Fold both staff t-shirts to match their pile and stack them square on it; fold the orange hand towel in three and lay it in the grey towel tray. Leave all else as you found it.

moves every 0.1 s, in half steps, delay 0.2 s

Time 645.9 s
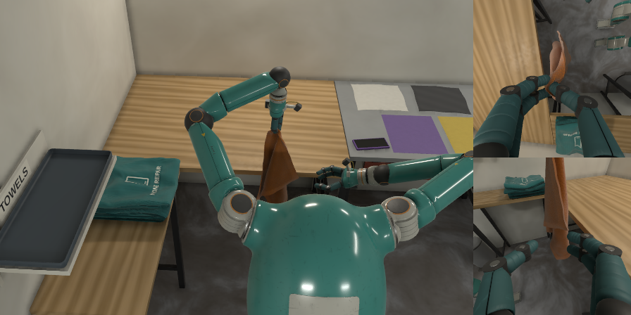C540 R583793579411538526528500596044t500470645i512531646m488531646e686730528 L540749591501599514478513403000t500503645i512489646m488490646e475715555

R490498534499482497500i500501500
R489500531499482497500m500501500
R487500527500482500500
R483502525500480500500
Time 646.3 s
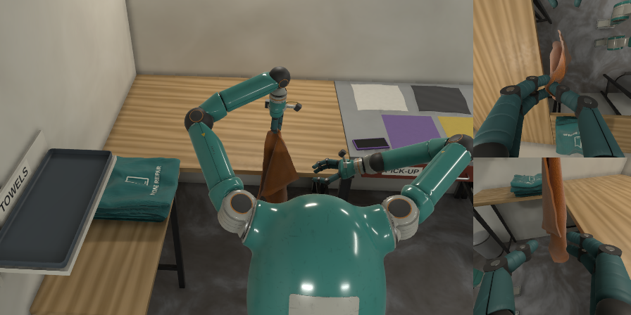C540 R580793586409539514515500599045t500468646i512531646m488531647e676724537 L540749591501599514478513403000t500503645i512489646m488490646e475715555

R483506522499480497500
R485506519499480497500
R485508516500480500500
R484510513500482500500
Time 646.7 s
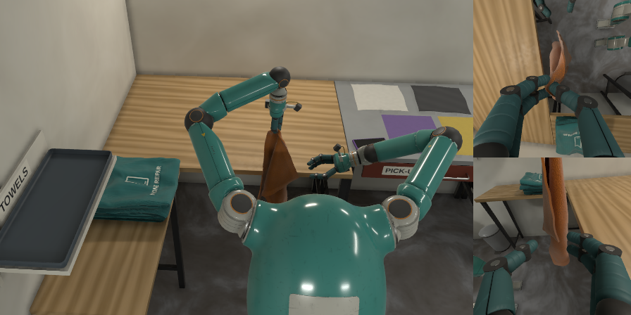C540 R577793590409540501502500600046t500468646i512531646m488531647e667724545 L540749591501599514478513403000t500503645i512489646m488490646e475715555

R483510511501484498500
R488506507501490498500
R496502502500496500500
R500500500
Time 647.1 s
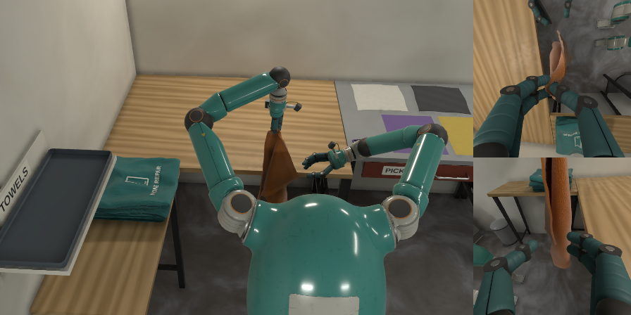C540 R573795592410541489488500599046t500468646i512531646m488531647e660726550 L540749592501599514478513403000t500503645i512489646m488490646e475715555

hold
hold
hold
R493502500
R486506500
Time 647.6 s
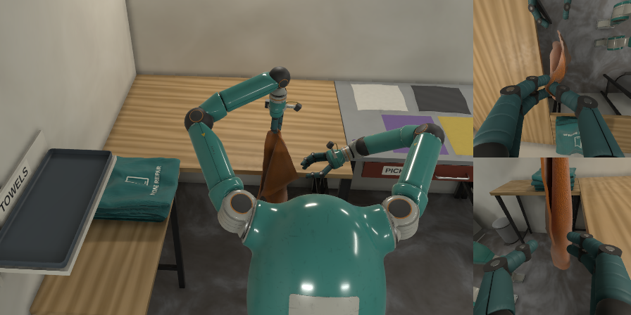C540 R573795593409541489488500599046t500468646i512531646m488531647e660726550 L540749591501599514478513403000t500503645i512489646m488490646e475715555

R478510500
R476512501
R474514500
R472512498
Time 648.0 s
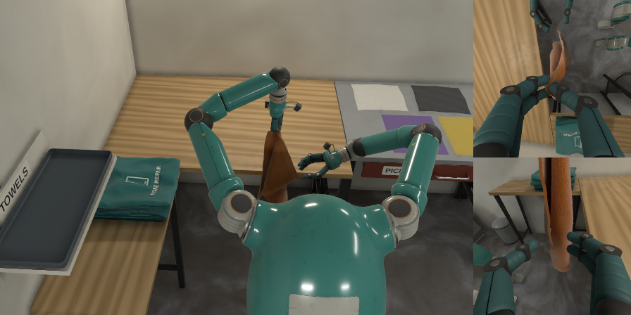C540 R569797593409541489488500599046t500468646i512531646m488531647e658728552 L540749591501599514478513403000t500503645i512489646m488490646e475715555

R474512500
R476512501
R478510500
R483508501
